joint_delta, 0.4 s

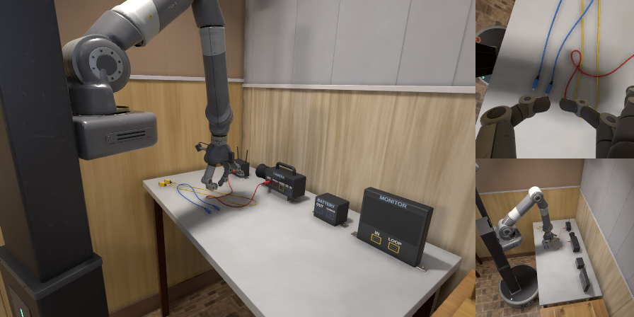R joints 9 43 -1 130 53 8 -68, 448 -44 90, 6 8 -100, 100 1 6, 14, tips 0 -20 158, 30 125 157, 0 18 160, -30 125 157. Torso joints 932. Base. Camera -277 -614 462, 80 53 -27, 56 -83 2

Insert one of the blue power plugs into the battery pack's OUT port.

R701533703566594309594499t500499500i500500500m500500500r500500500
